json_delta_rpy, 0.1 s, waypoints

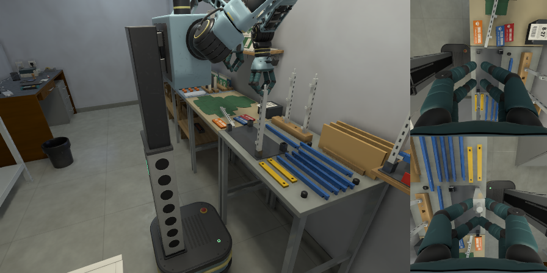R 326 -134 1091, -3 -18 -98, -100 0 3, 10, tips 18 -13 130, 19 14 131, -19 5 127, -19 -5 127. L 325 127 1145, 0 18 -98, 100 0 0, 6, tips 18 11 131, 19 -11 131, -19 -11 131, -19 10 131. Base. Camera -193 -855 1350, 31 83 -47, 93 -36 -3

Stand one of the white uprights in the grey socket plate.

{"right": {"position": {"x": 0.5, "y": -0.9, "z": -1.4}, "rotation": {"roll": 0.0, "pitch": -0.2, "yaw": -0.5}, "thumb": {"thumb_x": 0.0, "thumb_y": -2.3, "thumb_z": 0.1}, "index": {"index_x": 0.0, "index_y": 2.1, "index_z": 0.0}, "middle": {"middle_x": 0.0, "middle_y": 2.2, "middle_z": 0.1}, "ring": {"ring_x": 0.0, "ring_y": -2.2, "ring_z": 0.1}}, "left": {"position": {"x": 0.0, "y": -0.2, "z": 0.0}, "grip": 0.30, "thumb": {"thumb_x": 0.0, "thumb_y": 13.9, "thumb_z": 0.0}, "index": {"index_x": 0.0, "index_y": -13.9, "index_z": 0.0}, "middle": {"middle_x": 0.0, "middle_y": -13.9, "middle_z": 0.0}, "ring": {"ring_x": 0.0, "ring_y": 14.9, "ring_z": 0.0}}, "base": {"forward": 0.0, "left": 0.1, "turn_left": 0.0}}
